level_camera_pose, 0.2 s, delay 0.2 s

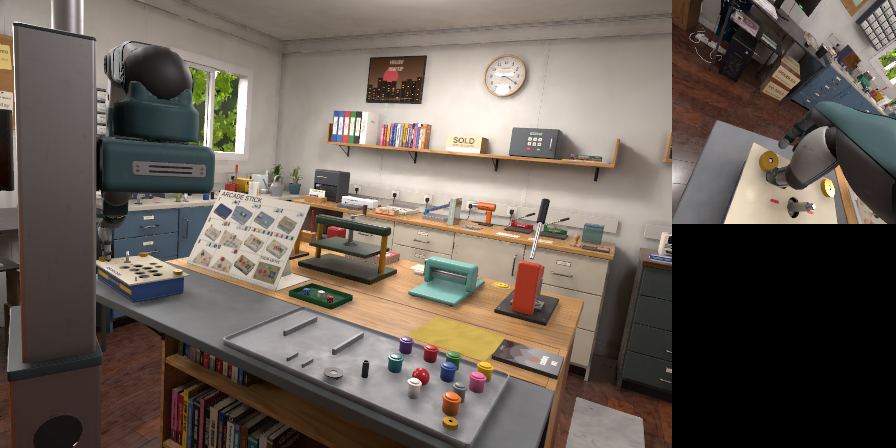R -669 375 1312, 0 100 0, -54 0 84, 20, tips 11 21 125, 15 68 125, 7 44 74. Base. Camera 452, 1 16 99, 100 -9 0
R333594578500600500446500584020t500500500i500500500m500500500 B500500500

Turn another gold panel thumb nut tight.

R329594573500600500443500582016t507506499
